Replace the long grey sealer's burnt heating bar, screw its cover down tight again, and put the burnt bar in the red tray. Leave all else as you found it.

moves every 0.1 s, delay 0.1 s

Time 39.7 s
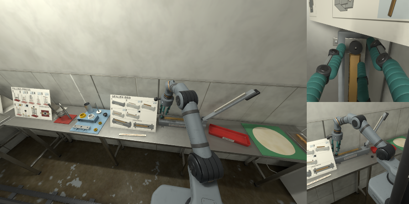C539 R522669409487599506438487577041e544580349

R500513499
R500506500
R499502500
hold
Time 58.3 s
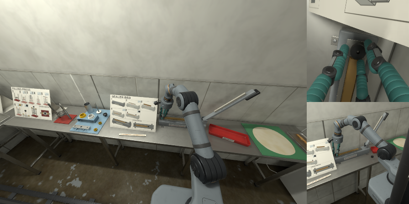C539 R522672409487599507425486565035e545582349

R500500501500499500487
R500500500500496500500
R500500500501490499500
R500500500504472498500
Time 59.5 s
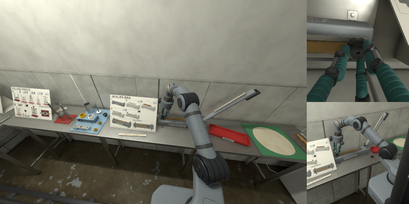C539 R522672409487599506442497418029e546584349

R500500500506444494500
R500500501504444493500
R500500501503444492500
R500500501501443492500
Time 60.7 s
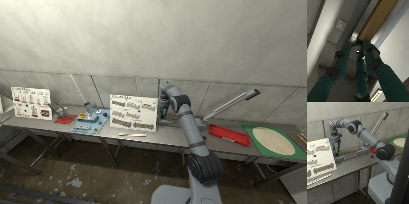C539 R521672409499600500592500460029e538590353

R501501500500511499506
R500501500500529501500e504501499
R499500500501546503500
R501499500501555505500
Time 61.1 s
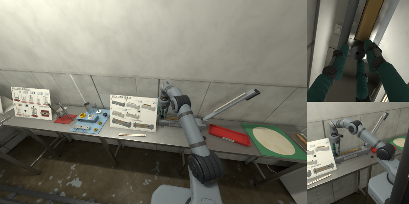C539 R522672409499600500576501435035e539590353

R501499500501557507500
R500499500500557508500
R500500500498556508500
R500500500496556507500
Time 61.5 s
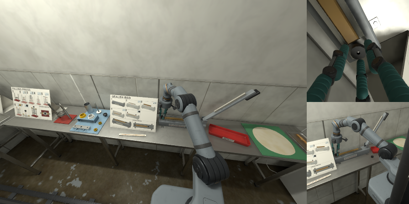C539 R522672409490599505491504401035e545585350

R500500500495556506500e507497496
R500500500494556505500
R501500500493556504500
R500500500493556504500
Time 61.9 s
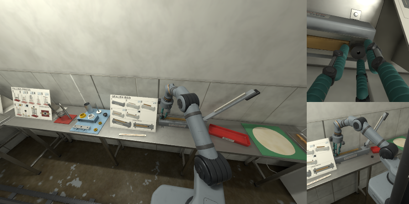C539 R522672409487599506420493441035e546584350

R499500500493555504500
R500500499493556504500
R500500500493556504500
R500500500493556504500
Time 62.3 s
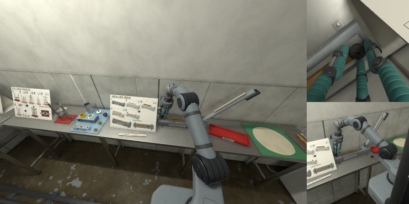C539 R522672409487599506403486520035e546583350

R500500500493552503500
R500500500496532502500
R499500500499512501500
R500500500500502500500
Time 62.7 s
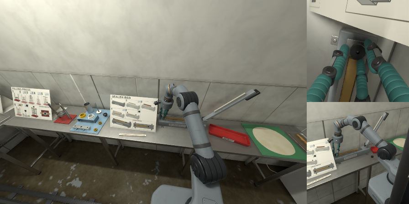C539 R522672409487599507426486565035e545582349

hold
hold
R500500500500496499487
R501500500501489499500
R500500500504471498500
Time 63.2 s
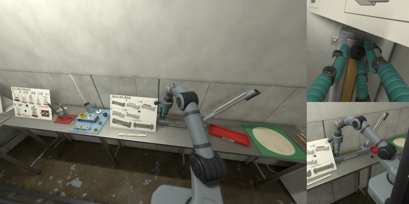C539 R522672409487599506423486562034e545582350

R500500500506454497500
R501500500507446497500
R501500500507444496500
R501500500508443496493e504505499
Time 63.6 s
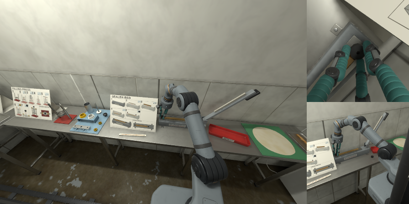C539 R522672409487599506401487499028e546583350

R501500500508444496504
R501500500508444497500
R500500500507444496500
R500500500507444495500
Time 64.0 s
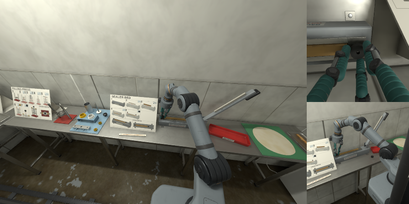C539 R522672409487599506435496425028e547584349

R500500500506444494500
R500500500504444493500
R500500501502444492500
R500500500501444492500
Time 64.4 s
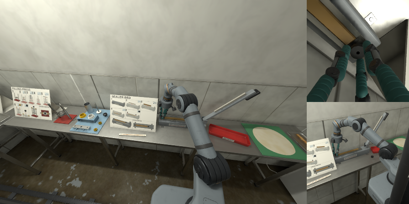C539 R522672409491600503512504401028e543587351

R500501500501443493500
R500501500500443495500
R501500500500447496500
R501500500500467498500
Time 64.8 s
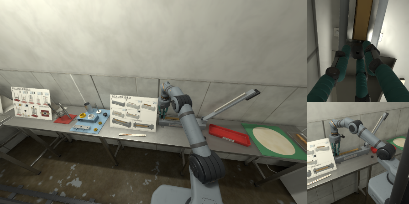C539 R521672409498600500582501443028e539590353

R501500500500488499500
hold
hold
R501501500500504499510
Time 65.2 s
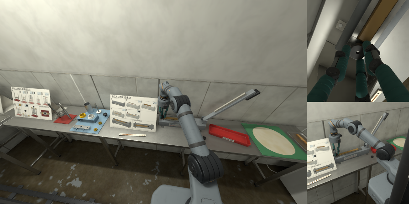C539 R521672409500600500592500460028e538590353

R501501500500511500507
R501500500501529501500
R500500500501547502500
R499499500501555505500e512496495
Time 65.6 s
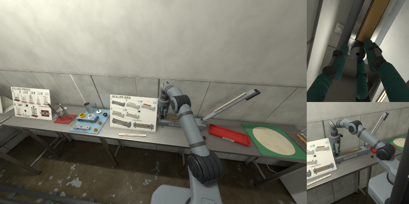C539 R522672409499600500575501434035e539589353

R499500500501556507500
R502500499500556508500
R501500499498556509500
R499499500496556508500
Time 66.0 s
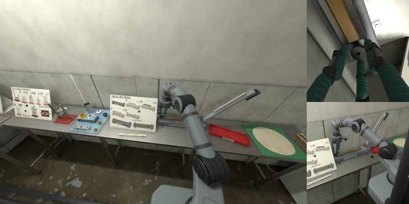C539 R522672409491599505502505400035e545586350

R499500500495556506500
R499500500494556505500
R500500500493556504500
R501500500493556504500
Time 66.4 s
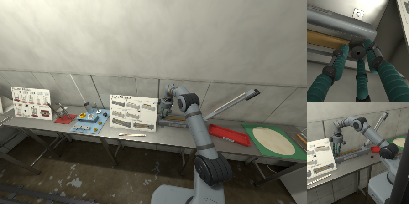C539 R522672409487599507427495432035e546584349

R500500500493556504500
R500500500493556504500
R500500500493556504500
R500500500492556504500
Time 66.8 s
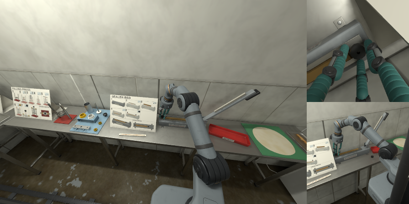C539 R522672409487599507401486509035e546583349

R500500500493552503500
R500500500496533502500
hold
R501500500500502500500
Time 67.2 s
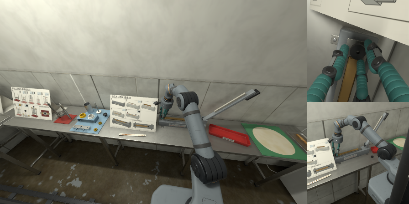C539 R522672409487599506425486565035e545582349

hold
hold
R499500500500496500487
R500500500501489499500
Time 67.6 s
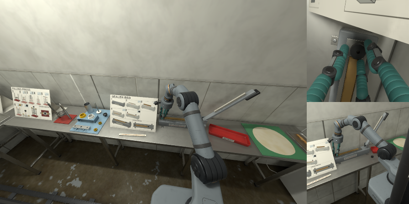C539 R522672409487599507426486565035e545582349

R500500500504471498500
R500500500506454497500
R501500500507445496500
R501500500508444496500e504504499
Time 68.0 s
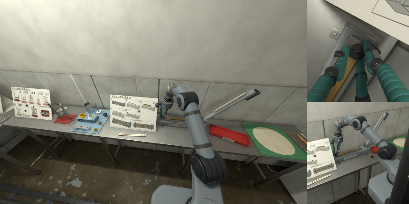C539 R522672409487599506403486520030e545583350

R501500500508444497490
R501500500508444497500
R501501500508444496500
R501501500508444496500
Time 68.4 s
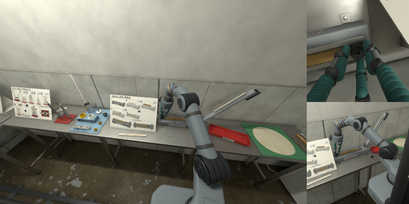C539 R522672409486599506420493440029e547584349

R501501500507444495500
R500500500506444494500
R500500500504444493500
R500500501502444492500
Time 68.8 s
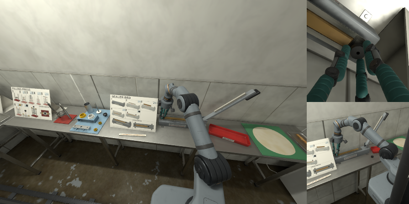C539 R522672409488599505481503402029e546585350

R500501500501443492500
R500501500501443492500
R501500500501444494500
R501500500500447497500
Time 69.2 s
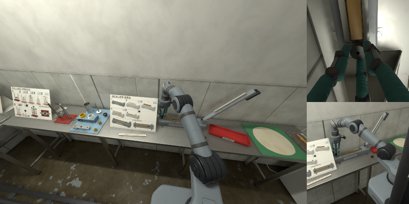C539 R521672409498600500569502428029e539590353

R501500500500467498500
R501500500500488498500
R501500500500498499500
hold
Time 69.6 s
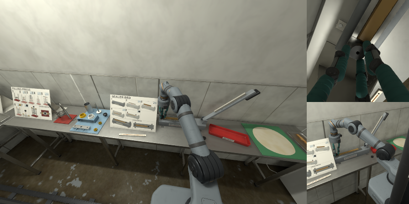C539 R521672409500600500592500460029e538590353

R501500500500501500510
R501500500500504500506
R501500500500511500500
R500500500500529501500
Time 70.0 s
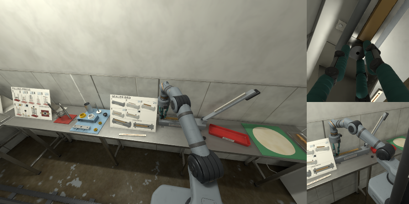C539 R522672409500600500590500456035e539590353

R499500500501546502500e506498497
R500500500501555504500
R501500500501557507500
R501500500500557508500
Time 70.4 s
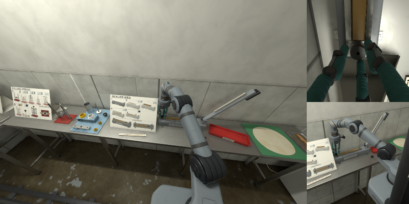C539 R522672409496600502542504409035e543588351

R500500499498556508500
R499499499497556508500
R500500500495556507500
R501500500494556505500
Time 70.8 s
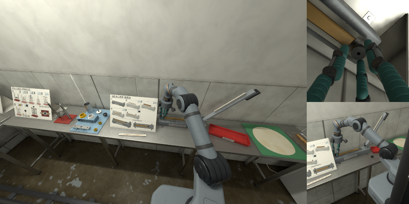C539 R522672409488599506470502405035e546585349

R500500500493556504500
R499500500493556504500e500500500
R500500500493556504500
R500500500493556504500
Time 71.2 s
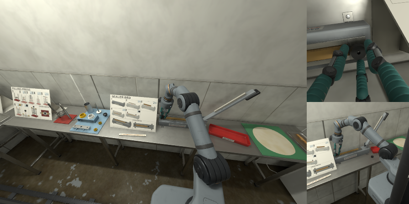C539 R522672409487599507406490468035e547584349

R499500500493556504500
R499500500493555504500
R500500500493552503500
R501500500496533502500
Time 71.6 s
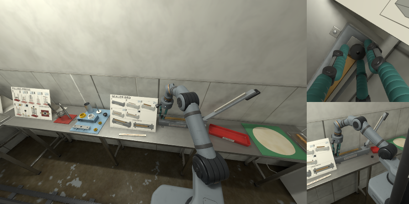C539 R522672409487599507410485540035e546582349

hold
R500500500500501500500
hold
hold
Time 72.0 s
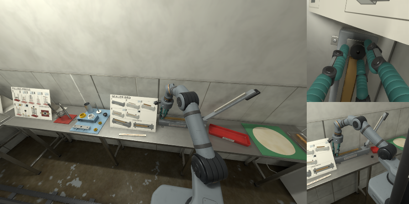C539 R522672409487599507425486565035e545582349

R500500500500496500487
R500500500501489499500
R500500500504472498500
R500500500506454497500
